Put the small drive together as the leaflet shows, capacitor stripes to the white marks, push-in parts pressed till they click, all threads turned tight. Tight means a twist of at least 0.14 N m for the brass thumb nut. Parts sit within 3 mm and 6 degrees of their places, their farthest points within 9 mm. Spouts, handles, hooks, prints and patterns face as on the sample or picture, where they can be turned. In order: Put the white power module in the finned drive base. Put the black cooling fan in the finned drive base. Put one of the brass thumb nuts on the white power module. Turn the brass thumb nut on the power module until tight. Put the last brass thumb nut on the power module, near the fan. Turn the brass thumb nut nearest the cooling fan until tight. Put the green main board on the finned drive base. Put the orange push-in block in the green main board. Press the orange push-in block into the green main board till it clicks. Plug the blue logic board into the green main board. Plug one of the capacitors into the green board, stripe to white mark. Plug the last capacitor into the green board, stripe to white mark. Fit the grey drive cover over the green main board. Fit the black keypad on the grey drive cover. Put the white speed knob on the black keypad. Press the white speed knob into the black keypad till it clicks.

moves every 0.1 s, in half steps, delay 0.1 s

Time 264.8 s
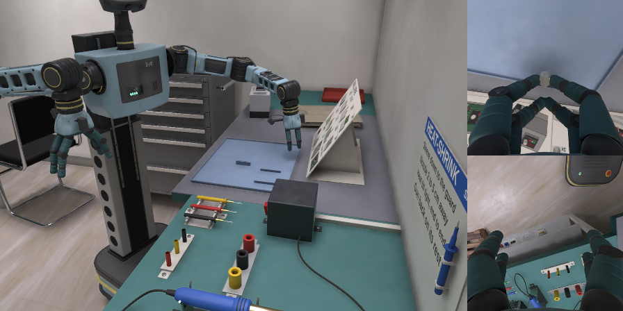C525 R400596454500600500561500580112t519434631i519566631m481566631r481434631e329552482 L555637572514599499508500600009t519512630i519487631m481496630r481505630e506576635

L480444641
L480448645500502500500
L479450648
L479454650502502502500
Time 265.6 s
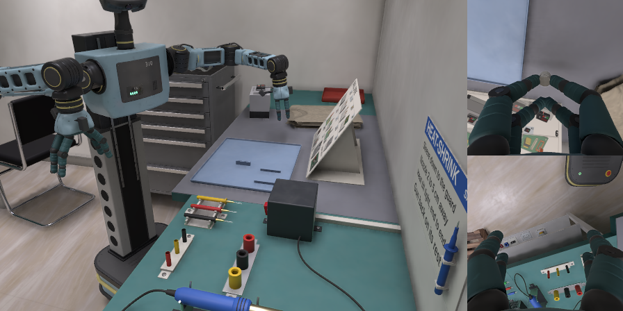C525 R400596455500600500561500580112t519434631i519566631m481566631r481434631e329552482 L549621619514599499509500600009t519512630i519487631m481496630r481505630e491566677

L479460650
L479460650t500472484i500543465
L479462650e417482561
L477464650502502502500e419484550
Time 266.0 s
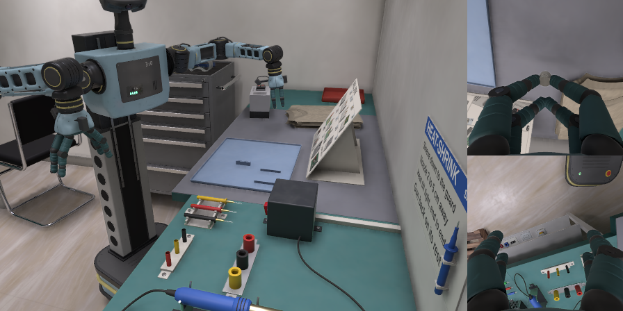C525 R400596455500600500561500580112t519434631i519566631m481566631r481434631e329552482 L547615640514599498509501600009t519512630i519487631m481496630r481505630e481562687

L477466650e420488544
L477466650
L479466650
L479468650
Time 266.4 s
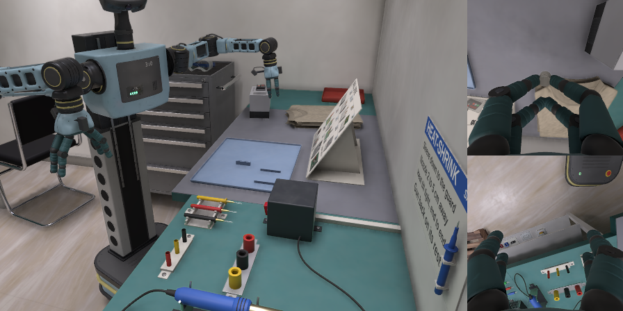C525 R400596455500600500561500580112t519434631i519566631m481566631r481434631e329552482 L544610663514599498510500599009t519512630i519487631m481496630r481505630e468559695

L477470650502502500500
L477474650
L477476650
L477480650
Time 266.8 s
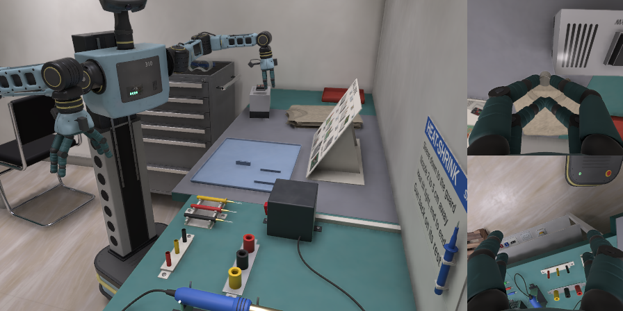C525 R400596455500600500561500580112t519434631i519566631m481566631r481434631e329552482 L541605687514599498511500599009t519512630i519487631m481496630r481505630e459558698

L478486644
L480494633
L485508600
L491520564502500500500
